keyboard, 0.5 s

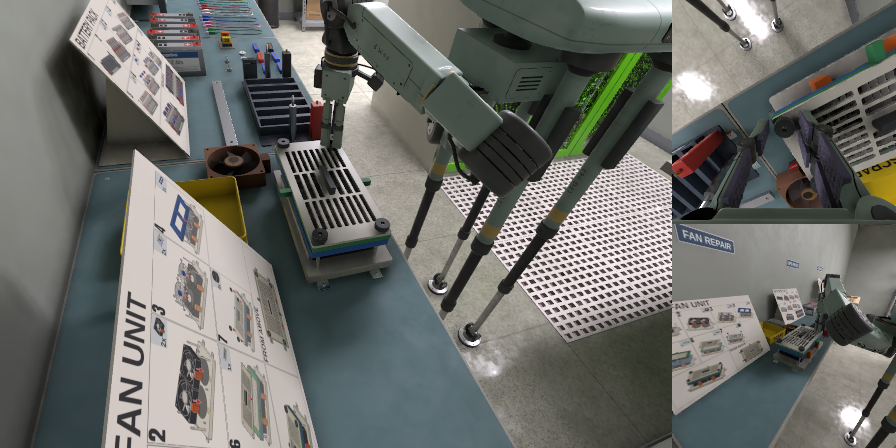R 33 399 687, 0 100 0, -19 0 -98, 37. Base. Camera 513, 7 70 71, 100 -9 0

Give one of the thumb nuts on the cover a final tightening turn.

> a12 r26 s3 q46
